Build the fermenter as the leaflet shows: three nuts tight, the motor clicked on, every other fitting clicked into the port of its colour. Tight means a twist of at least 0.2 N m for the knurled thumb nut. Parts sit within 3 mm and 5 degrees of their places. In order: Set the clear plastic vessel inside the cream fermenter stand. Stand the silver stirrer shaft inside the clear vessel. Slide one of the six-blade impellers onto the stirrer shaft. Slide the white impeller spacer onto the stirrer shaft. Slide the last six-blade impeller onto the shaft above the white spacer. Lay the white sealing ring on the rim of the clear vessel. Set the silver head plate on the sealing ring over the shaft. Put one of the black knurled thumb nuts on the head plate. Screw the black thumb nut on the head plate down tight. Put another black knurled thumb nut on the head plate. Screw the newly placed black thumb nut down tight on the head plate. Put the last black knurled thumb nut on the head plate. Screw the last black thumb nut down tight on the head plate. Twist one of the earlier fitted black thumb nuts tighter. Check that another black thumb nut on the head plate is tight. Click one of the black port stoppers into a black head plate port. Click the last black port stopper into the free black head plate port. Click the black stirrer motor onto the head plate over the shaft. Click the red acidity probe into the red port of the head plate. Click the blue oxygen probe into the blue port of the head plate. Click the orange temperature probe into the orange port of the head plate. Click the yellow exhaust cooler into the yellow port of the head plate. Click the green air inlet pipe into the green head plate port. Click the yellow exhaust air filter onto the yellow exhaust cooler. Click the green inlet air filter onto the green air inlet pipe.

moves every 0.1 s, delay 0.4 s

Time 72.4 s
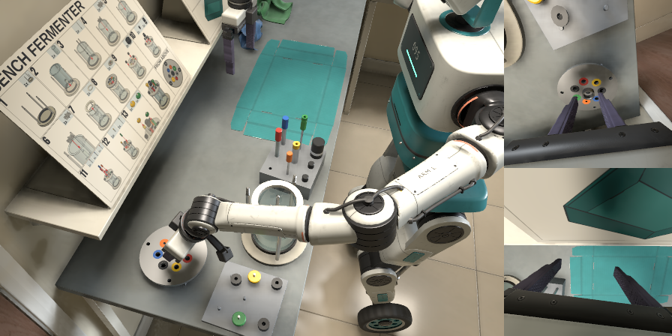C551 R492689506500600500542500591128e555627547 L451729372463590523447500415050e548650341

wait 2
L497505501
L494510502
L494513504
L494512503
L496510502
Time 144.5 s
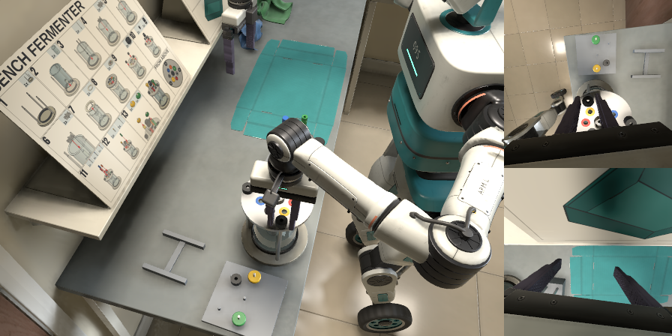C551 R492689506500600500542500591128e555627547 L515698369500600500400500505036e569635318

L500500500500446500500
L500500500500446500500e502496499
L500500500499446500500
L500500500499446501500
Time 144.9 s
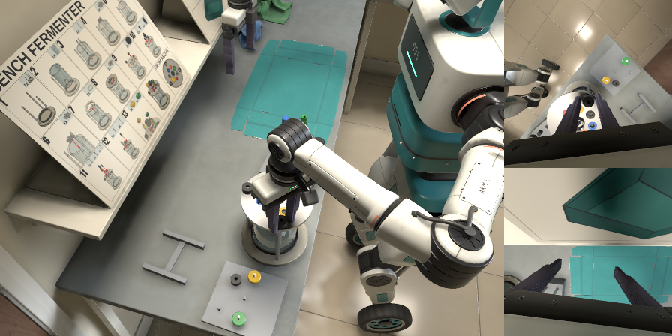C551 R492689506500600500542500591128e555627547 L515698369501600499429500430036e569634318

L500500500500446501500
L500500500500446500500
L500500500500446500500
L500500500499446500500e499497501
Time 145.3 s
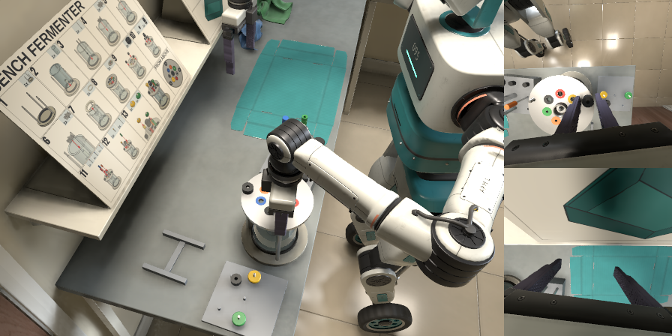C551 R492689506500600500542500591128e555627547 L515698369501600500503499400036e569633318

L500500500499446500500
L500500500500446500500
L500501500500446500500e501496500
L500500500500445500500
